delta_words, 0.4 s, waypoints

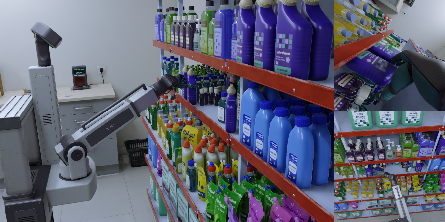R 117 387 1926, 87 21 45, -46 0 89, 93, tips 15 -9 122, 21 103 119, 4 104 123, -12 105 119, -28 101 98. Base. Camera 832, -1 27 96, 100 4 0

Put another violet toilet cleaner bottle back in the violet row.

R right 10 down 2 away 10 cw 5t500499500i500501499m500500499r500501500l500500500 B500500500
